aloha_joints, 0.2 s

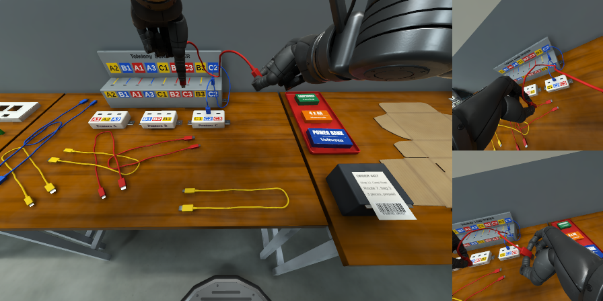R joints 145 45 -103 123 72 -62 129, 523 -62 256, 30 64 -70, 91 -42 0, 5, tips 18 32 106, 19 60 108, 6 45 62, -10 42 56, -22 42 51. L joints 146 25 -101 94 92 -93 85, 538 92 269, 0 0 -100, -94 -34 0, 0, tips 16 -37 124, 16 -56 125, 7 -45 63, -10 -43 56, -22 -42 51. Torso joints 136. Base. Head 0 36. Camera 197 -1 423, 65 0 -76, 0 -100 0
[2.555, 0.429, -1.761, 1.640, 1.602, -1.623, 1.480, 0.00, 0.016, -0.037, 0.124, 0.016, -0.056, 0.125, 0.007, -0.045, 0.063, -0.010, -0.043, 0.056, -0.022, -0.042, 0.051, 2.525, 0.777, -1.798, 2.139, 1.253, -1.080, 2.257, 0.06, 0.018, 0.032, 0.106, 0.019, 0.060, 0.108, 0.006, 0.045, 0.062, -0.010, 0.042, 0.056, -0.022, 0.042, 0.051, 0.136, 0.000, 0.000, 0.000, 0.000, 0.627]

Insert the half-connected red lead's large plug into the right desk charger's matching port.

[2.550, 0.426, -1.763, 1.631, 1.600, -1.620, 1.475, 0.00, 0.017, -0.048, 0.121, 0.018, -0.045, 0.122, 0.007, -0.044, 0.063, -0.010, -0.043, 0.056, -0.021, -0.041, 0.051, 2.520, 0.776, -1.800, 2.130, 1.253, -1.075, 2.250, 0.00, 0.019, 0.041, 0.102, 0.020, 0.051, 0.103, 0.007, 0.045, 0.063, -0.011, 0.042, 0.057, -0.021, 0.041, 0.052, 0.136, 0.027, 0.000, 0.000, -0.003, 0.627]
